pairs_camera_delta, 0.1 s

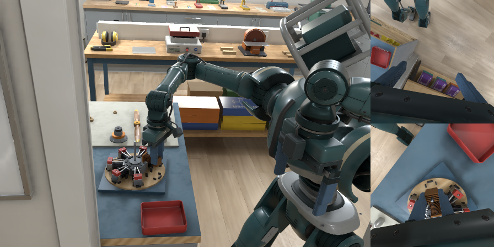R -94 116 1131, -5 88 47, -45 40 -80, 27. L 211 119 633, -6 88 47, 34 46 -82, 110. Base. Camera 743, 6 -88 -47

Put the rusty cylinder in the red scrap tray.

R: position x=+10 y=+8 z=-48 rotation rx=-0.1 ry=+9.3 rz=+4.9 grip=-27 | L: position x=+0 y=+0 z=+0 | base forward=+0 left=+0 turn_left=+0.0
